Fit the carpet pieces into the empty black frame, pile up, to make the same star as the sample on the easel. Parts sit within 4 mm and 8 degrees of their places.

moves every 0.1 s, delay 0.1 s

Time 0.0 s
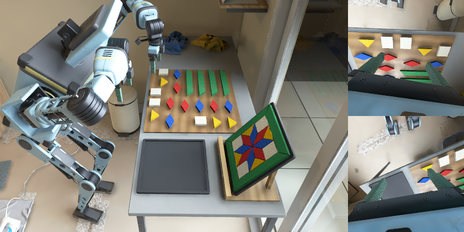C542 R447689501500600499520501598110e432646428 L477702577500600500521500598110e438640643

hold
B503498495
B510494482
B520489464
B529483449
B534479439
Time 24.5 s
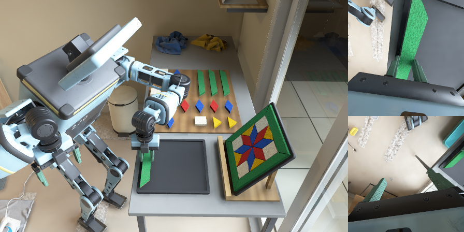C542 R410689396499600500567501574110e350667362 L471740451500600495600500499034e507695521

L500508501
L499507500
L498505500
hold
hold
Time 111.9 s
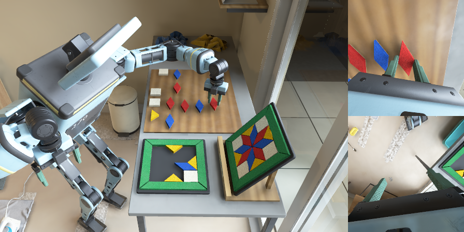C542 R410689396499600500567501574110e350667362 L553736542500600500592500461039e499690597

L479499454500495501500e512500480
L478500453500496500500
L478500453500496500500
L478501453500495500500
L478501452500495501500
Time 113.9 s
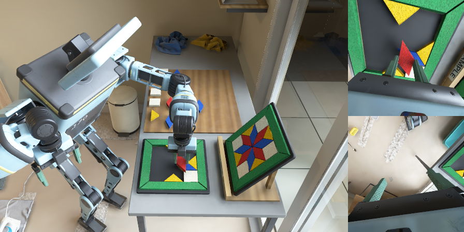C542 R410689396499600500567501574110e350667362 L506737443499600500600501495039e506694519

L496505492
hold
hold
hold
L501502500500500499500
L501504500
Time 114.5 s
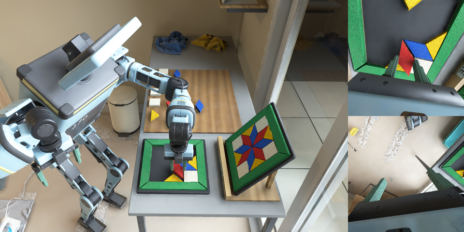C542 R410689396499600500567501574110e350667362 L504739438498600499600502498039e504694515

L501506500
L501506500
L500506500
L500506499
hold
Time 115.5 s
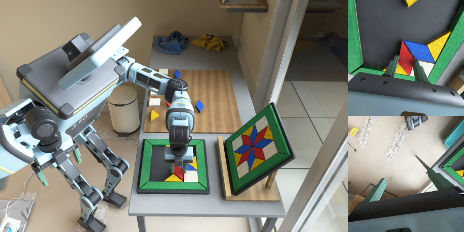C542 R410689396499600500567501574110e350667362 L504742437499600499600501498047e504696514

hold
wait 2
L500488501500500500524
L500477503
L500476507
L500483514
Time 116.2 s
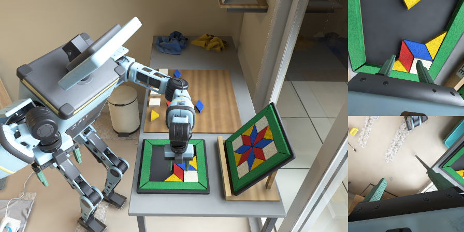C542 R410689396499600500567501574110e350667362 L504737438499600499600501498064e504694515

L500491528
L500497542e515500540
L500501549501500501500
L500500551e512498550
L500500552e509494551
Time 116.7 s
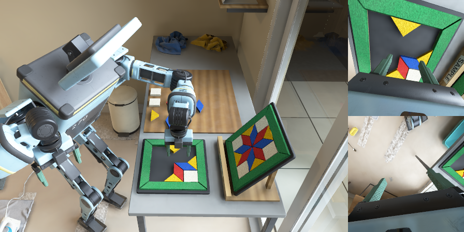C542 R410689396499600500567501574110e350667362 L505733455500600499600500498071e510693531

L500500553e506493554
L500500552
L500500552
L500500552
L500500552
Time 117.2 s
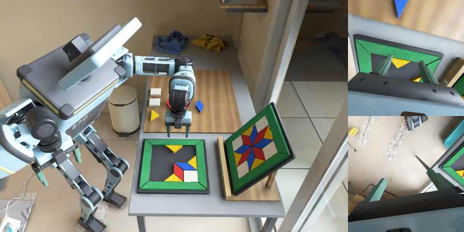C542 R410689396499600500567501574110e350667362 L505733483500600500600500498071e512691559

L500500552
L501500551500500501500
L501500551
L500500552
L500500552
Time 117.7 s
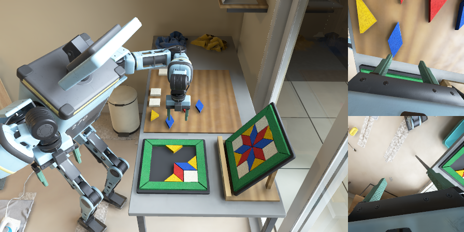C542 R410689396499600500567501574110e350667362 L505733511500600500600500498071e504691587

L501500552
L501499551
L500500552
L500500552
L501500552
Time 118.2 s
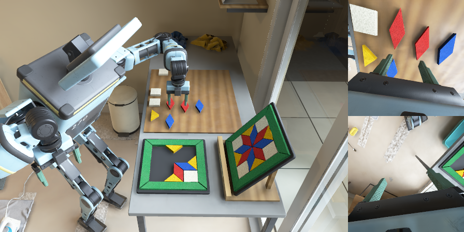C542 R410689396499600500567501574110e350667362 L505733539500600500600500497071e485685613

L501500551
L501500552
L501500552e454486520
L501500552500500499500e455490516
L500500552e457491512
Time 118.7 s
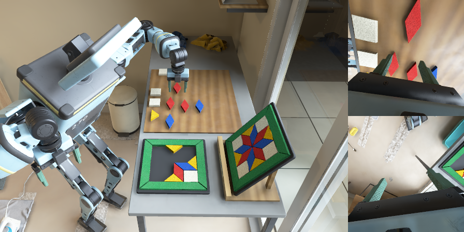C542 R410689396499600500567501574110e350667362 L506733567499600501600501497071e459676628

L500500552e461493509
L500500551501500500500
L501500547
L500500535
L500500522
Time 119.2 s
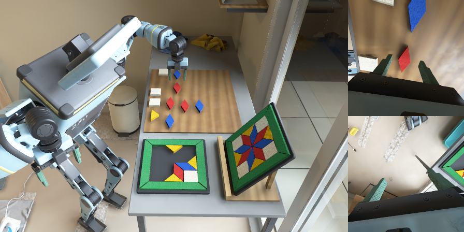C542 R410689396499600500567501574110e350667362 L506733594500600501600500497071e439672633

L500500510
hold
hold
hold
B499499500
B498494500
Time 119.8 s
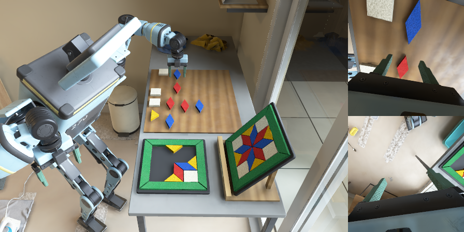C542 R410689396499600500567501574110e350667362 L506733600500600501600500497071e437671633

B495487500
B493481501
B491475501
B490471501
B488468501
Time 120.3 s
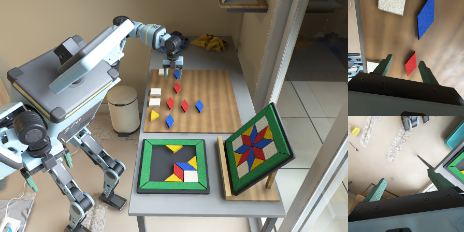C542 R402689390499600500567501574110e344667357 L498733594500600501600500497071e430671628

B488466501
B488465501
B488466501
B489468501
B490472500
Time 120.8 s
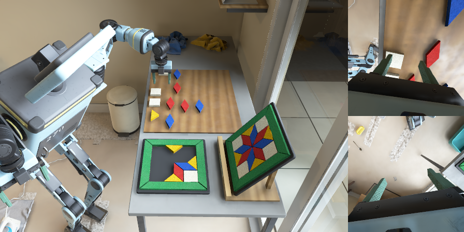C542 R388689377499600500567501574110e329667344 L483733582500600501600500498071e415671616

B491477500
B493483501
B496489501
hold
hold
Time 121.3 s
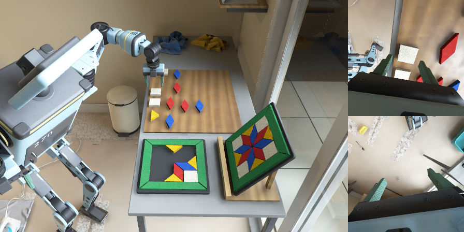C542 R379689370499600500567500575110e320667337 L474733575500600501600500498071e405671608

hold
hold
hold
L501508500
L502516500
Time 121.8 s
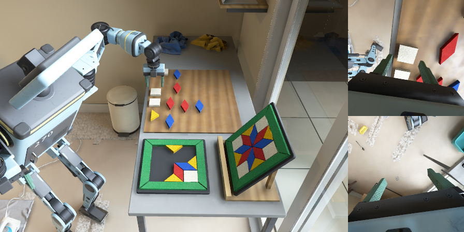C542 R380689371499600500567501575110e320667337 L475733576500600501600500498071e405671608

L502519500
L500518501
L499514501
L500509500
L500505500
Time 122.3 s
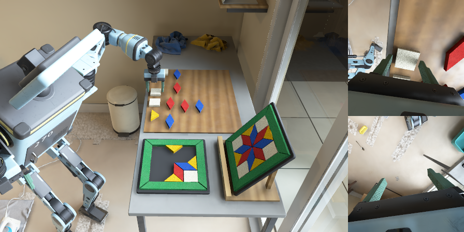C542 R380689371499600500567501575110e320667336 L475742576500600501600500498071e407671608

L500502500
hold
hold
L500500500500500500494
hold
L500500500500500500494
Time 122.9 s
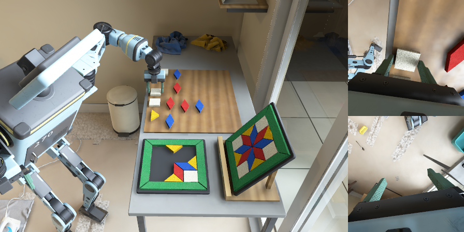C542 R380689371499600500567501575110e320667336 L475743576500600501600500498065e407671608

hold
L500500500500500500494
hold
L500500500500500500494
hold
L500500500500500500494
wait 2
L500491499
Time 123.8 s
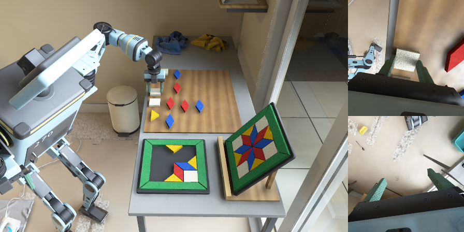C542 R380689371499600500567501575110e320667336 L475743576500600501600500498056e407671608

L500483497e499502500
L501482492
L501487485
L502493471
L503498457
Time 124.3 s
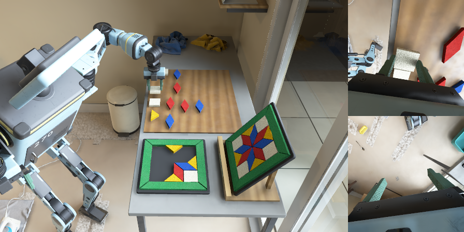C542 R380689371499600500567501575110e320667336 L475736571500600501600500498056e407672608

L503500449
L503500447e539513492
L502500446
L502500446
L502500447
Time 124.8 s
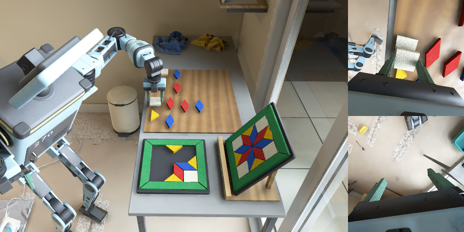C542 R380689371499600500567501574110e320667336 L477736543500600501600500498056e426676604

L503500447
L503501447
L502501447500500501500
L502500447
L503500447
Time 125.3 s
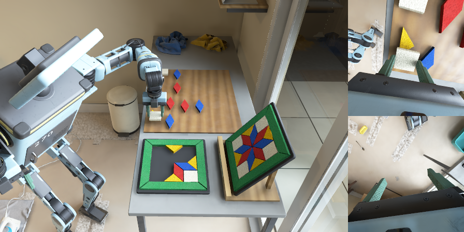C542 R380689371499600500567501575110e320667336 L478736515500600501600500498056e452685590

L503500447
L503500447e534509453
L502500447
L502500447
L502500447
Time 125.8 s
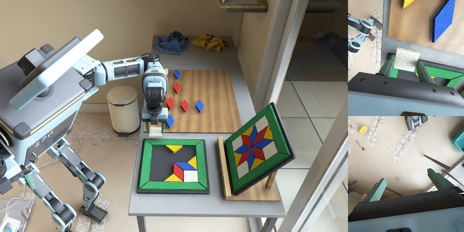C542 R380689371499600500567501575110e320667336 L479736486499600501600501498056e472691565

L503500448
L503500448
L503500447e510500448
L503500447e506499448
L503500448499501499500e503497449
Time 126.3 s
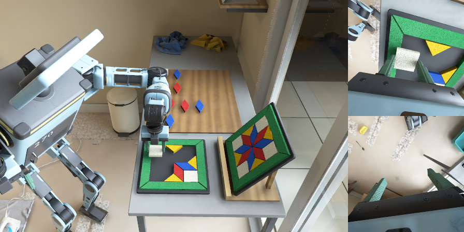C542 R380689371499600500567501575110e320667336 L481736458499600501600501498056e481694536

L503503449
L503505452500500499500
L502506464
L501506478
L501505491
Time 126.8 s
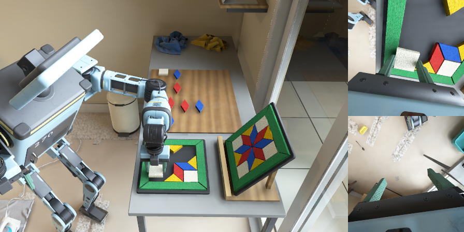C542 R380689371499600500567501575110e320667336 L481738434499600501600501498056e480694511

hold
hold
hold
L500501501
L501503501
L501506501
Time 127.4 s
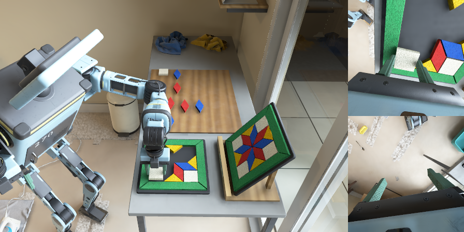C542 R380689371499600500567501575110e320667336 L482739433499600500600501498056e480695509

L500507500
L499507499
L498505498
L499503499
hold
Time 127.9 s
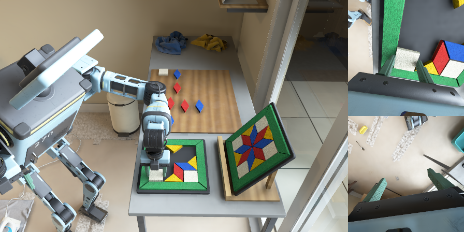C542 R380689371499600500567501574110e320667336 L481742432499600500600501498056e479696509

hold
hold
L500500500499500500510
L500500500499500500508
hold
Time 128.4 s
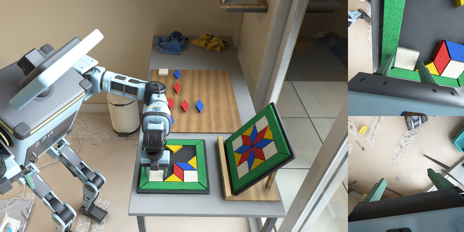C542 R380689371499600500567501575110e320667336 L481742432499600499600501498066e479696509

hold
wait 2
L500492501500500500494
L500485502
L500484507500500500496
L499489514
